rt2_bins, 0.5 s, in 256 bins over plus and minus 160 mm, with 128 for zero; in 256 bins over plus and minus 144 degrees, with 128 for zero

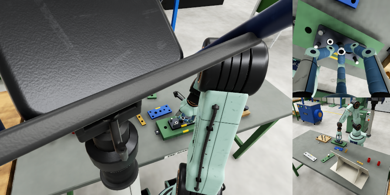R 289 -161 76, 16 3 -99, -7 -100 -4, 15, tips 0 -15 146, 14 7 146, -13 8 146. Base. Camera -119 211 759, 64 -25 -73, -33 -94 3

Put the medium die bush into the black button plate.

0 129 131 123 128 132 128 254 128 128 128 128 129 128 128 128 128 128 128 128
